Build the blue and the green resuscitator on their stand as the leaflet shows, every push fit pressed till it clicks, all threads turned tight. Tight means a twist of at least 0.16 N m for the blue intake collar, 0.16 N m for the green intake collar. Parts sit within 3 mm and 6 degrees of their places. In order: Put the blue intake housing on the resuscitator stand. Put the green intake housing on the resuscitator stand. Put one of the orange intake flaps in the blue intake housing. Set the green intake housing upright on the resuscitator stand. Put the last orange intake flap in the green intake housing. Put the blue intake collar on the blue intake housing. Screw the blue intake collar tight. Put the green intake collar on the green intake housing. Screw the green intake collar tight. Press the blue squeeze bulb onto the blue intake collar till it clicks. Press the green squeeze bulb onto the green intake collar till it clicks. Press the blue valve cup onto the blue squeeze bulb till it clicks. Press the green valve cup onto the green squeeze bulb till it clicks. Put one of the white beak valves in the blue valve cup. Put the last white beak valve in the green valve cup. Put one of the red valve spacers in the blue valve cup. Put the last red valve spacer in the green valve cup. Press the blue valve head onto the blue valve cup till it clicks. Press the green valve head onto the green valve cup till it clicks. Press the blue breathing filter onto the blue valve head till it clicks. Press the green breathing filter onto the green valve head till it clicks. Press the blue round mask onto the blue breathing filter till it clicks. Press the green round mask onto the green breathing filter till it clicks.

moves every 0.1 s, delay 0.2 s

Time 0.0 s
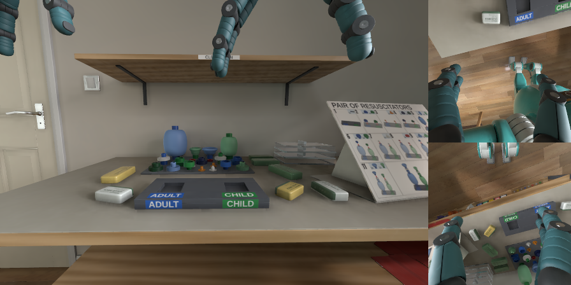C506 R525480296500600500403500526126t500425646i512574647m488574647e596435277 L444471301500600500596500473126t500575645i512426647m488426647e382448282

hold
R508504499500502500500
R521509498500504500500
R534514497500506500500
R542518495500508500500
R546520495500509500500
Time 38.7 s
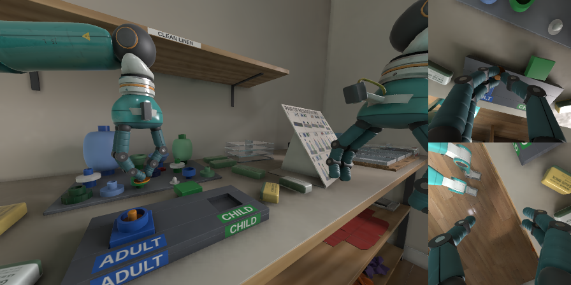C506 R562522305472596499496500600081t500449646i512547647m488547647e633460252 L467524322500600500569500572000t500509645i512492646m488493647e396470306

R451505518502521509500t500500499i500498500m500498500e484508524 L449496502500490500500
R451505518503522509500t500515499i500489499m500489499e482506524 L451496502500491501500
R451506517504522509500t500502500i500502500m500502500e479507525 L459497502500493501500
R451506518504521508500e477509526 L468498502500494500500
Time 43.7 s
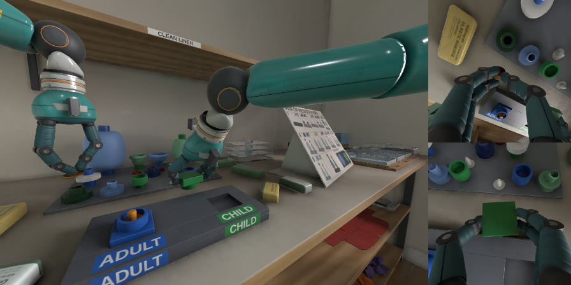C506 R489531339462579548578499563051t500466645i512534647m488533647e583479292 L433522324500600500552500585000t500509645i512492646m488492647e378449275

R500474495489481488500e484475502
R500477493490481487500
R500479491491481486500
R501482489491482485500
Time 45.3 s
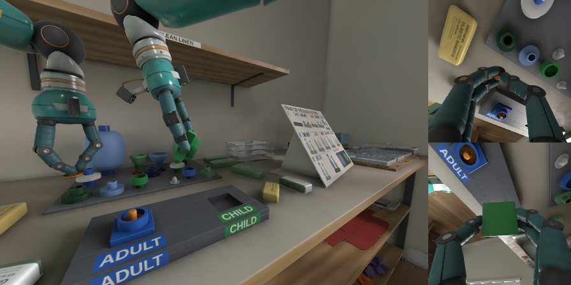C506 R491509320536593506485499599051t500466645i512533647m488533646e542451289 L433522324500600500552500585000t500509645i512492646m488492647e378449275

R505518488506481485500
R507521489507480485500
R508523490507480486500
R509524490507480487500
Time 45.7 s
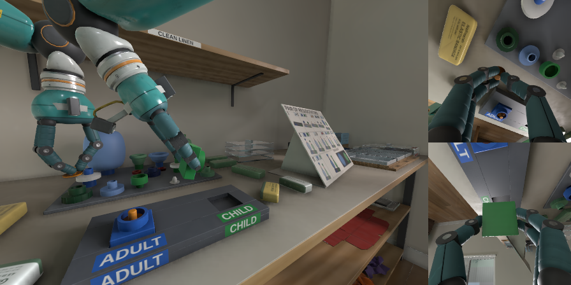C506 R494516315553581526458499591051t500466645i512533647m488533646e534448286 L433522324500600500552500585000t500509645i512492646m488492647e378449275

R508522491507482490500
R507517494506486493500
R504509497503493496500
R501503499501498499500
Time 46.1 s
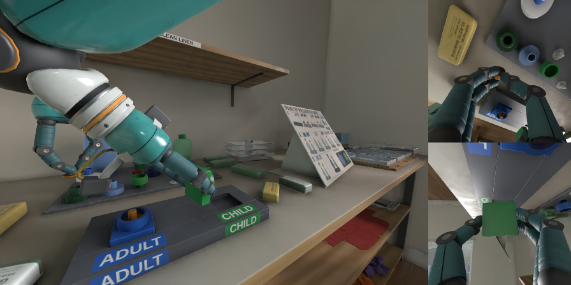C506 R497526311555567550434499575051t500466645i512533647m488533646e530449285 L433522324500600500552500585000t500509645i512492646m488492647e378449275

R500501500
R500500500500500500500
R500500500
hold
hold
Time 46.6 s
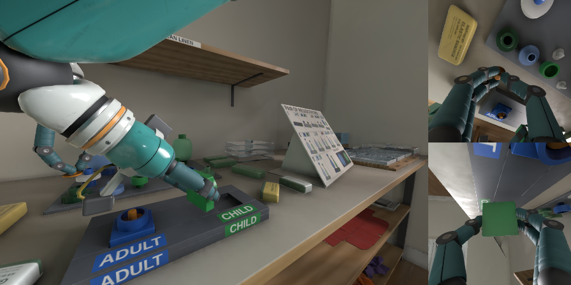C506 R498527311555564553431499572051t500466645i512533646m488533646e530450285 L433522324500600500552500585000t500509645i512492646m488492647e378449275

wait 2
R500507500
R500514500499500501500e497505500
R500514500e497505500
R500510500t500513497i500490498m500490498e499506501
R500506500t500504500i500496500m500496500
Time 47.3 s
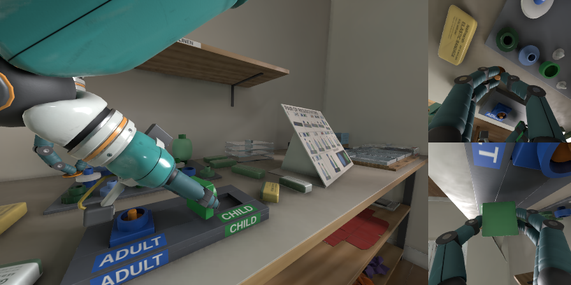C506 R498531311554565553431499572051t500466645i512533647m488533646e529451285 L433522324500600500552500585000t500509645i512492646m488492647e378449275

Rt500499500i500501500m500501500
Rt500498500i500502500m500502500
Rt500497500i500503500m500503500
Rt500496500i500504500m500504500
Rt500490500i500509500m500509500
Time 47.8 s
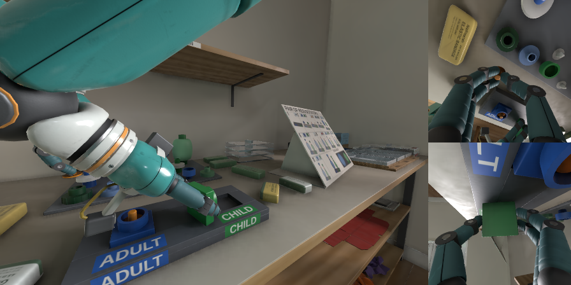C506 R498533311554565553431499572055t500463645i512535647m488535647e528453285 L433522324500600500552500585000t500509645i512492646m488492647e378449275

Rt500492500
Ri500506500m500506500
hold
hold
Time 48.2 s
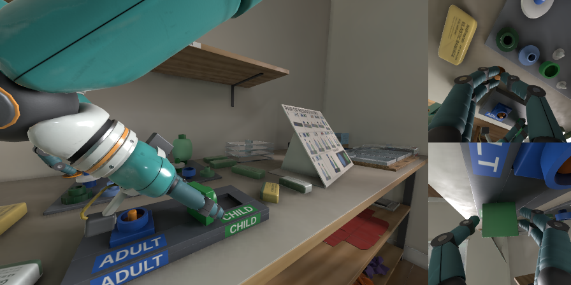C506 R498534311554565553431499572071t500455646i512543647m488543647e528453285 L433522324500600500552500585000t500509645i512492646m488492647e378449275

hold
R493487493
R486473486499499501500
R484465483497498503500
R487463484494497506500
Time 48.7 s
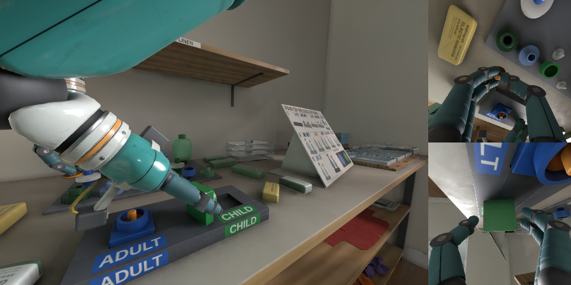C506 R496530309554566553430499572073t500454646i512545647m488545647e528452285 L433522324500600500552500585000t500509645i512492646m488493647e378449275

R494468490490495509500
R502476497487493511500
R508481502486493512500e544486508
R511481506486494512500e547490507
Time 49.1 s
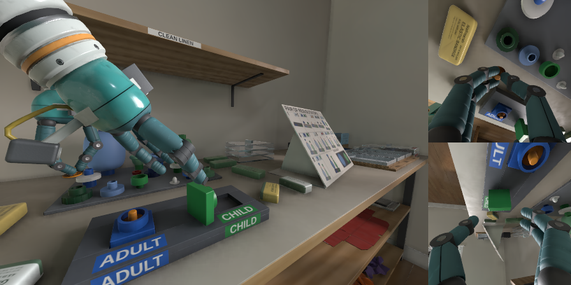C506 R491515303543577548426499567073t500454646i512545647m488545647e533443284 L433522324500600500552500585000t500509645i512492646m488493647e378449275

R512479509485495512500
R514479510485495511500
R515479513485496511500
R515478514484497511500
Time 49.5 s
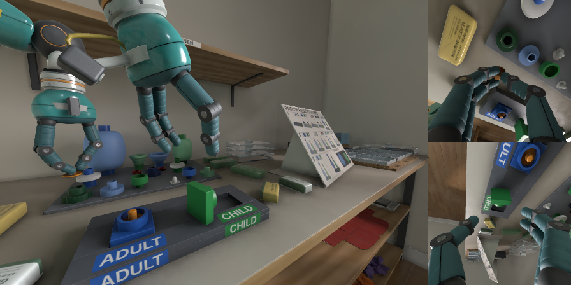C506 R496506306523592532420499560073t500454646i512545647m488545647e554439288 L433522324500600500552500585000t500509645i512492646m488492647e378449275

R515479514484497511500
R515482514484496510500
R513485514484496510500
R511487514484497510500
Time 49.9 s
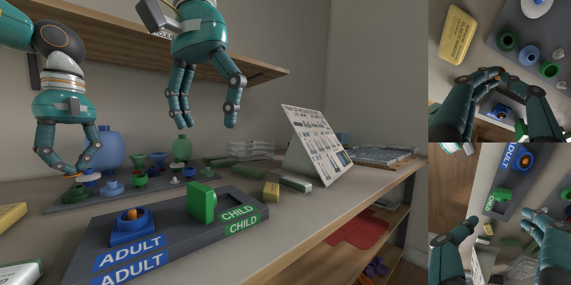C506 R502497311505599509417499556073t500454646i512545647m488545647e571442289 L433522324500600500552500585000t500509645i512492646m488492647e378449275

R510490514484497510500
R509494513484497509500
R508498511484497509500
R506503510484498509500
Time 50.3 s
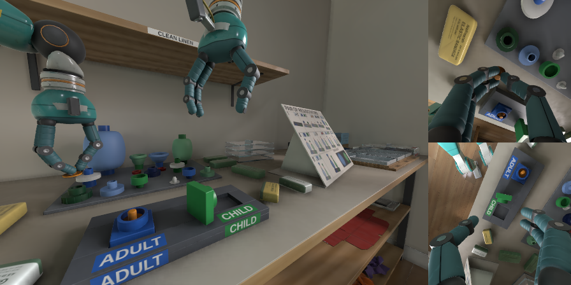C506 R507492317490598484414499551073t500454646i512545647m488545647e577448290 L433522324500600500552500585000t500509645i512492646m488492647e378449275

R505509509484500509500
R504514508484501509500e494520505
R504519507484503510500e496522505
R502525506484505510500
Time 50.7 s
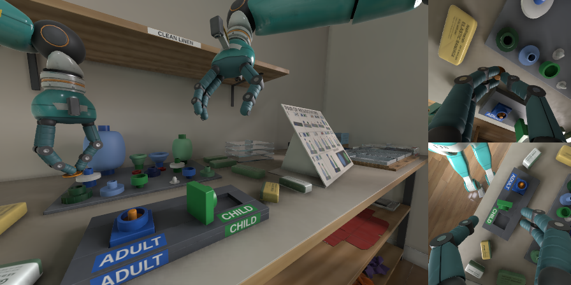C506 R509494320477589460413500550073t500454646i512545647m488545647e575456292 L433522324500600500552500585000t500509645i512492646m488492647e378449275

R502532504484507510500
R502536502485508510500
R502541501486510510500
R501544501487512511500
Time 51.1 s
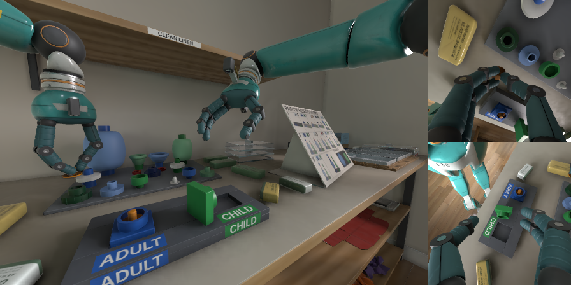C506 R510505322460572443418500557073t500454646i512545647m488545647e574469294 L433522324500600500552500585000t500509645i512492646m488492647e378449275

R501540500489512510500
R501532499492510507500e511528494
R501519499496505504500e506513496
R500507500499502501500
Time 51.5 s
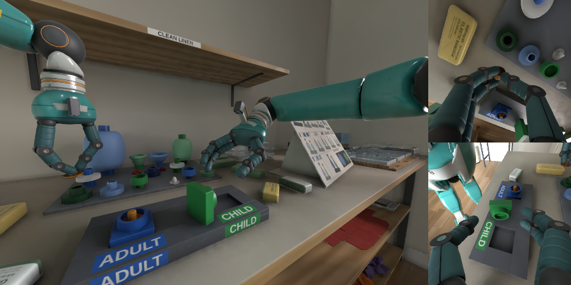C506 R510523322440553439429500570073t500454646i512545647m488545647e579487292 L433522324500600500552500585000t500509645i512492646m488492647e378449275

hold
R500500500500500500500
hold
hold
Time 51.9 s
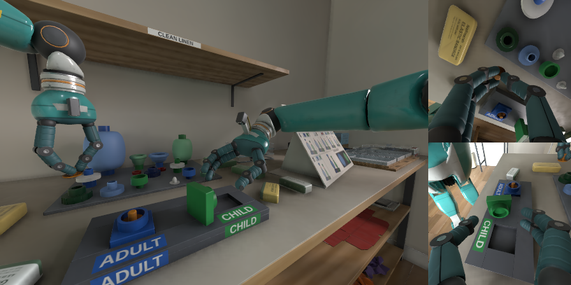C506 R510526322437550440431500572073t500454646i512545647m488545647e580491290 L433522324500600500552500585000t500509645i512492646m488492647e378449275

hold
R491506492
R482512484
R481514483500500501500
R484513485
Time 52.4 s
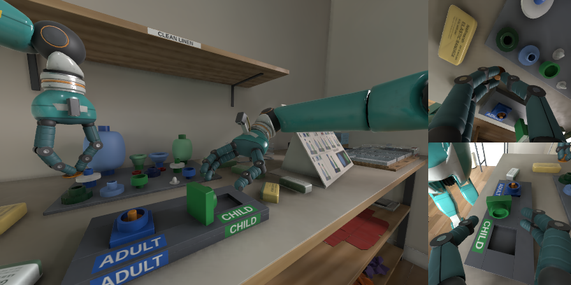C506 R508527321437550440431500572073t500454646i512545647m488545647e581492290 L433522324500600500552500585000t500509645i512492646m488492647e378449275

R488510488
R492506492
R496503496
hold
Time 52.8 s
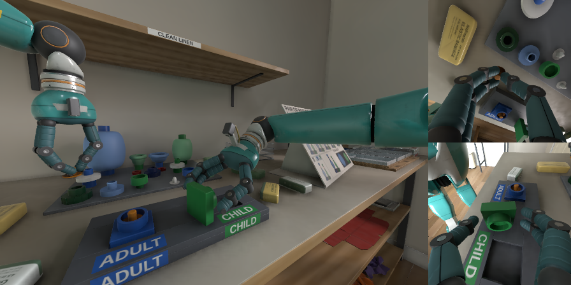C506 R501532314437549440431499572073t500454646i512545647m488545647e582497289 L433522324500600500552500585000t500509645i512492646m488493647e378449275

hold
Rt500504500i500496500m500496500
Rt500505500i500495500m500495500
Rt500505500
Rt500505500i500495500m500495500
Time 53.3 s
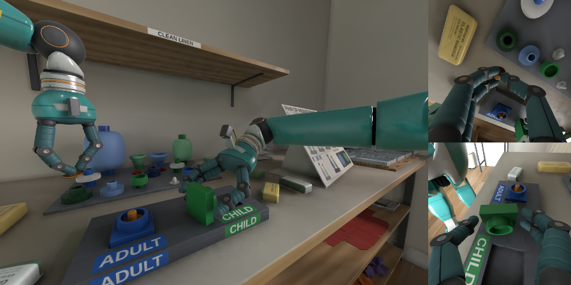C506 R500533313437549440431499572072t500455646i512544647m488544647e582497288 L433522324500600500552500585000t500509645i512492646m488493647e378449275

Rt500505500i500495500m500495500
Rt500505500i500495500m500495500
Rt500505500i500495500m500495500
Rt500505500i500495500m500495500
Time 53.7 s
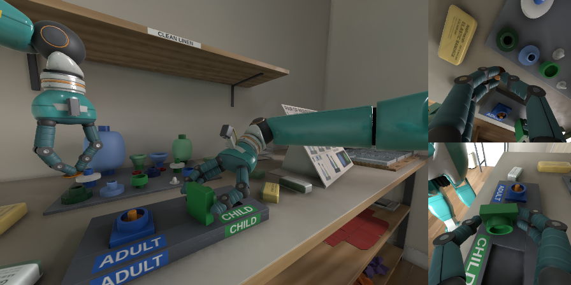C506 R500533313437549440431499572060t500461646i512538647m488538647e582497288 L433522324500600500552500585000t500509645i512492646m488492647e378449275

Rt500501500i500495500m500495500
Rt500504499i500497499m500497499
Rt500511498i500493499m500493499
Rt500518496i500489498m500489498
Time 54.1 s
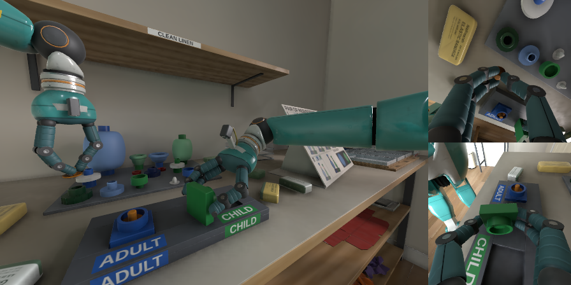C506 R500533313437549440431499572053t500464646i512534647m488534647e582497288 L433522324500600500552500585000t500509645i512492646m488492647e378449275

Rt500518496i500488498m500488498
Rt500518495i500486497m500486497
Rt500517496
hold
Rt500517496
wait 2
R500492500
R500482500501500499500
R502472499504500495500e509477504
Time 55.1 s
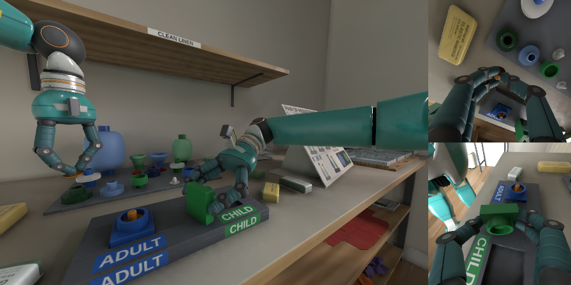C506 R500533313437549440431499572051t500466645i512534647m488534647e582497288 L433522324500600500552500585000t500509645i512492646m488492647e378449275

R504466497508499491500e512467505
R505468497511499488500e512464503
R505476497513499487500e509465502
R504483499513499487500
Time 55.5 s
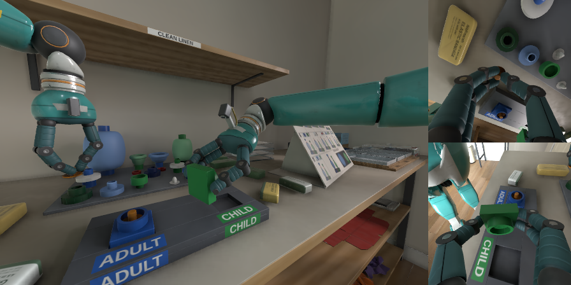C506 R501522313441558443430499572051t500466645i512534647m488534647e585488290 L433522324500600500552500585000t500509645i512492646m488492647e378449275

R503489501513499487500
R502494501513499486500
R501497502513500486500
R499500504514500487500
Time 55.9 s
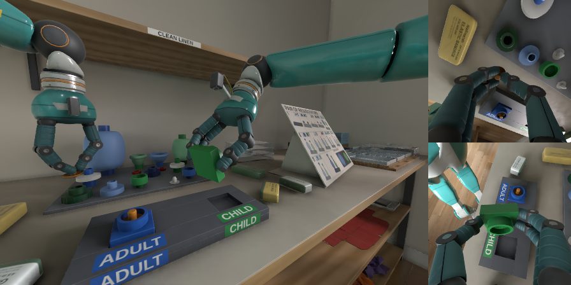C506 R503514312456578457429499571051t500466645i512534647m488534647e587474291 L433522324500600500552500585000t500509645i512492646m488493647e378449275

R498503505514500487500
R496505505513501486500
R494506506513502486500e481479502
R493507507514503486500
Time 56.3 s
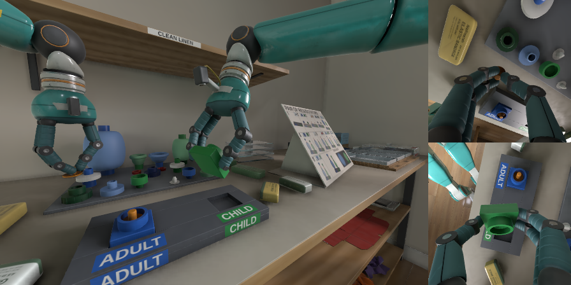C506 R503515314474593475429499571051t500466645i512534647m488534647e584464291 L433522324500600500552500585000t500509645i512492646m488492647e378449275

R492508507513504486500
R491510507513505486500
R490512508513506486500
R489513508512507485500
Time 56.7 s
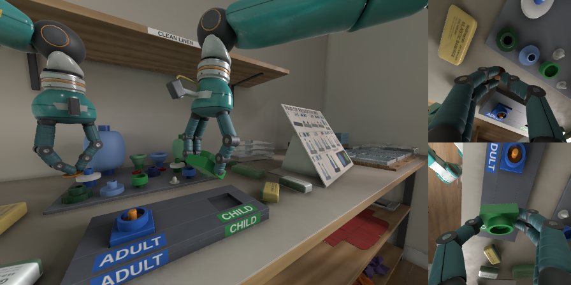C506 R501518318494600495432500574051t500466645i512534647m488534647e574456292 L433522324500600500552500585000t500509645i512492646m488492647e378449275

R488514508511508485500
R487515509511508485500
R487516509510509485500
R488514507509509487500
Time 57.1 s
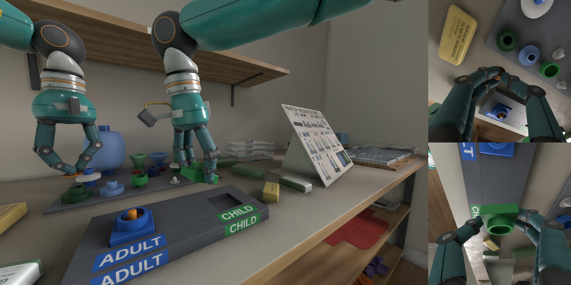C506 R497524322517598513440500580051t500466645i512534647m488534647e557454293 L433522324500600500552500585000t500509645i512492646m488492647e378449275

R491511505507507491500
R495506503503504495500
R499503501501501498500
R500501500
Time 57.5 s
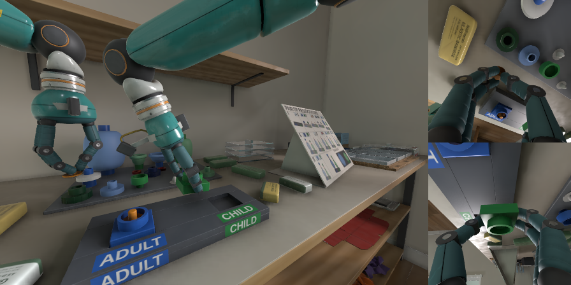C506 R492530325538590521451500587051t500466645i512534647m488534647e539457290 L433522324500600500552500585000t500509645i512492646m488492647e378449275

hold
hold
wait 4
R499507500e498501499
R498514501501499500500e496504499
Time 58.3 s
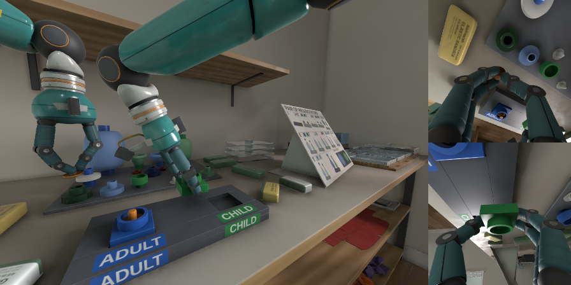C506 R492531325540589522452500588051t500466645i512534647m488534647e537458290 L433522324500600500552500585000t500509645i512492646m488492647e378449275

R498514501
R500511500t500513497i500489498m500489498
R500506500t500504500i500496500m500496500
Rt500499500i500501500m500501500
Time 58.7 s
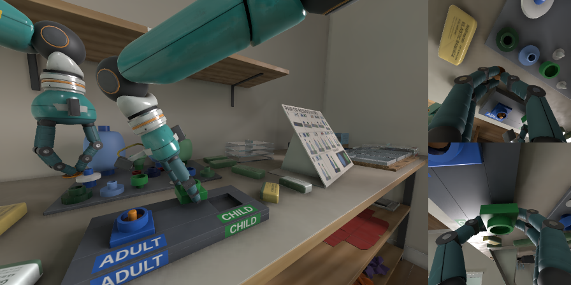C506 R491535326540589523451499587051t500466645i512534647m488534647e536460290 L433522324500600500552500585000t500509645i512492646m488492647e378449275

Rt500498500i500502500m500502500
Rt500497500i500503500m500503500
Rt500496500i500504500m500504500
Rt500491500i500508500m500508500
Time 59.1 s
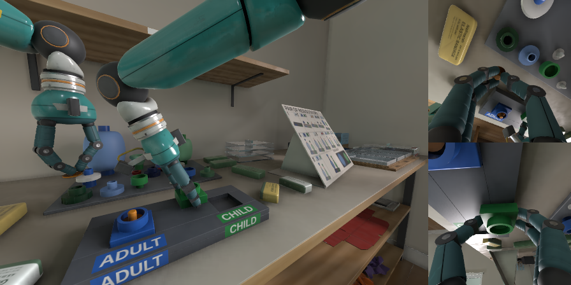C506 R491537326539589523451499587055t500464645i512535647m488535647e536461290 L433522324500600500552500585000t500509645i512492646m488492647e378449275

Rt500493500
hold
hold
hold
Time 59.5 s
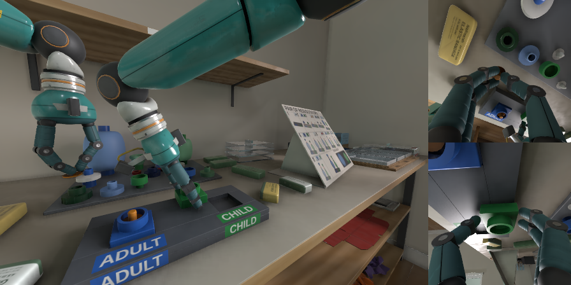C506 R491537326539589523451499587068t500457646i512542647m488542647e536461290 L433522324500600500552500585000t500509645i512492646m488492647e378449275

hold
R494485497
R489470494499501501500
R490466493497503504500
R494470495495504508500t500504500i500496500m500496500
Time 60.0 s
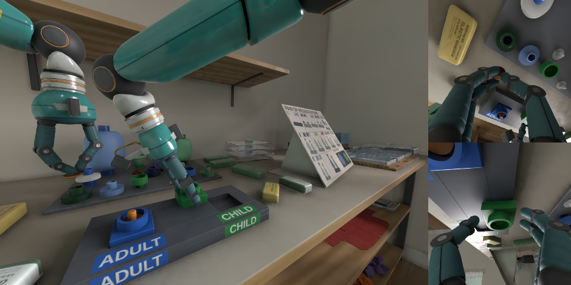C506 R489532325539589523451499587071t500455645i512544647m488544647e535460289 L433522324500600500552500585000t500509645i512492646m488492647e378449275

R499476499493503513500t500505500i500495500m500495500
R503483502492501516500t500505500m500495500
R508491505491499517500t500501500i500499500m500499500e537499508
R511498506491498516500t500510499i500492499m500492499
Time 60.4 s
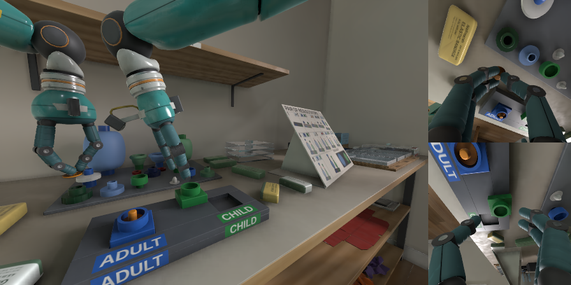C506 R487520323526596514455499590064t500459646i512540647m488540647e540454290 L433522324500600500552500585000t500509645i512492646m488492647e378449275

R512502507493498514500t500502500i500497500m500498500
R511504506494499511500t500510499i500492499m500492499
R506502503496499506500t500497500i500501500m500501500
Ri500502500m500502500
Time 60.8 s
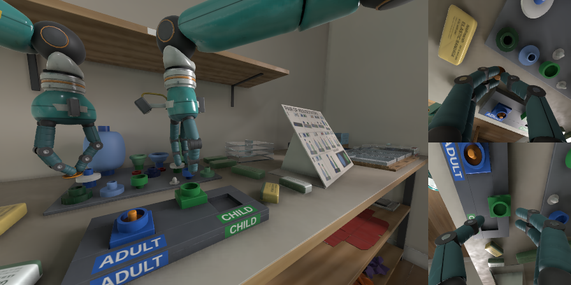C506 R491520325506600503453500588054t500465645i512536646m488535646e556456293 L433522324500600500552500585000t500509645i512492646m488492647e378449275

hold
hold
hold
hold
R500510500t500505500i500495500m500495500
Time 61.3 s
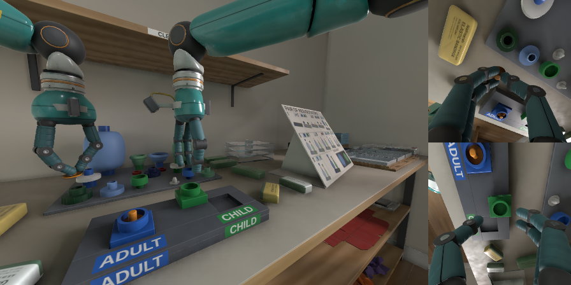C506 R492520326500600500453500588057t500462645i512536646m488537646e560458293 L433522324500600500552500585000t500509645i512492646m488492647e378449275

R500520500500500501500
R501523500m500495500
R501520501t500504500i500497500m500497500
R500516500i500497500m500497500
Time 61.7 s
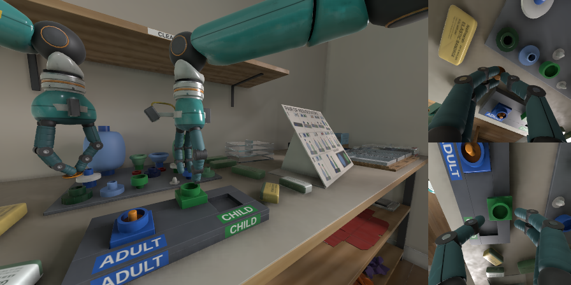C506 R492526326499600500453500588050t500466645i512533646m488533646e560460294 L433522324500600500552500585000t500509645i512492646m488492647e378449275

R499512500t500505500i500495500m500495500
R499507500t500504500i500495500
R500503500t500504500i500495500m500495500
Rt500504500i500495500m500495500
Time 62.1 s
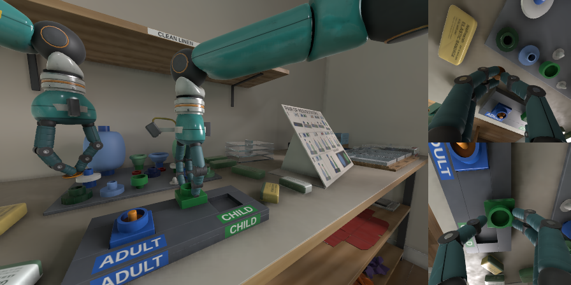C506 R492532326499600500453500588042t500470645i512529646m488529646e560465294 L433522324500600500552500585000t500509645i512492646m488492647e378449275

Rt500501500i500500501m500495500
Rt500504499i500497499m500497499
Rt500513496i500490497m500492497
Rt500521493i500484495m500486496
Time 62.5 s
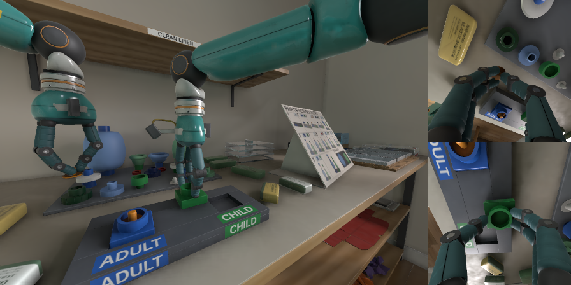C506 R492532326499600500453500588037t500472645i512526647m488526647e560465294 L433522324500600500552500585000t500509645i512492646m488492647e378449275

Rt500521492i500484495m500485495
R500499500t500521492i500483495m500484495
R500492500e501492499
R501485500501502500500t500520493
R503480499500509500500
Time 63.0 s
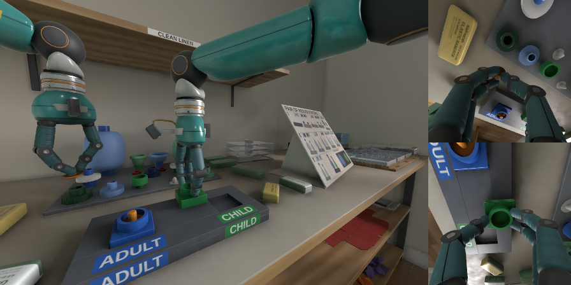C506 R492532326499600500453500588033t500475645i512525646m488525646e560465294 L433522324500600500552500585000t500509645i512492646m488492647e378449275

R507477499500514500500
R512483498500510500500
R517492496500501500500 L500500500
R524503497499492499500
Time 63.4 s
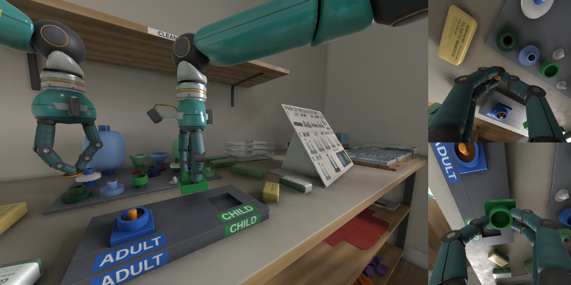C506 R494524326499600501463499593033t500475645i512525646m488525646e562459294 L433522324500600500552500585000t500509645i512492646m488493647e378449275

R528511498499487499500
R528515499500490500500e525505498
R524515499500495500500e522504497
R514509499
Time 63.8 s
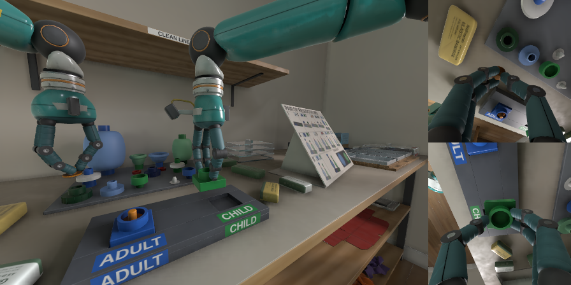C506 R504524325500600500456500590033t500475645i512525646m488525646e572459293 L433522324500600500552500585000t500509645i512492646m488492647e378449275

R505504500
R501501500
hold
hold
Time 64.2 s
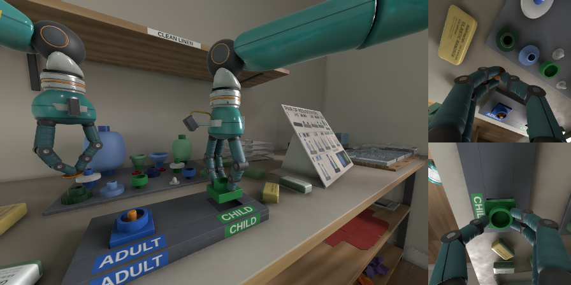C506 R510529324500600500452500588033t500475645i512525646m488525646e578461292 L433522324500600500552500585000t500509645i512492646m488492647e378449275

hold
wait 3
R500505500501498501500
R500510499501497502500
R501511500
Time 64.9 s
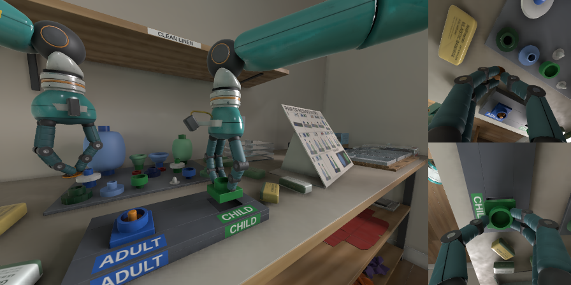C506 R510529324500600500452500588033t500475645i512525646m488525646e578461292 L433522324500600500552500585000t500509645i512492646m488492647e378449275

R501510500500500501500
R500509500
R500507500
R500504500
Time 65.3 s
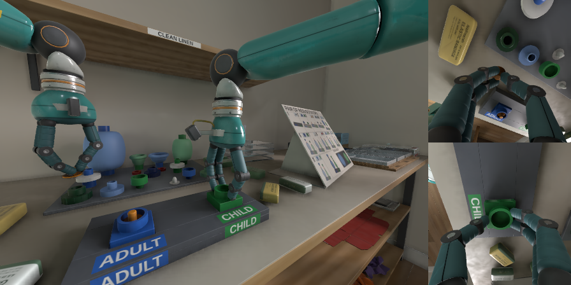C506 R511534324498600501450498587033t500475645i512525646m488525646e579464292 L433522324500600500552500585000t500509645i512492646m488493647e378449275

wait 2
R500501500
R500502500t500515495i500487496m500487496
Rt500505499i500495499m500496499
Rt500499500i500501500m500501500
